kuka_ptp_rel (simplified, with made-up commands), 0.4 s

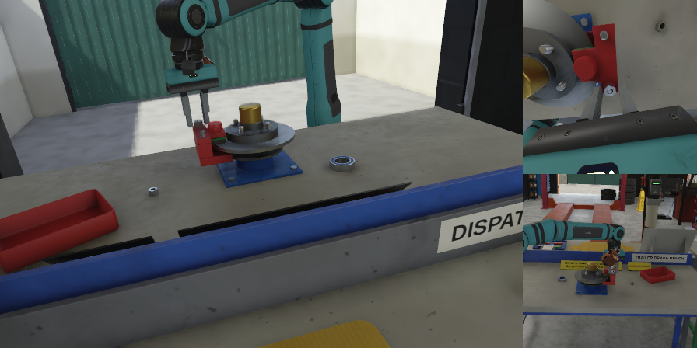R joints 64 1 98 0 81 120, 325 -546 126, 0 0 -100, -7 -100 0, 29. Camera 1168 -785 371, -82 38 -42, 45 89 -8

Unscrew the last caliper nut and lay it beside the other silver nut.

PTP_REL {A1 -0.05, A2 0.01, A3 0.03, A4 -0.07, A5 -0.01, A6 0.18}
GRIP(0.0)
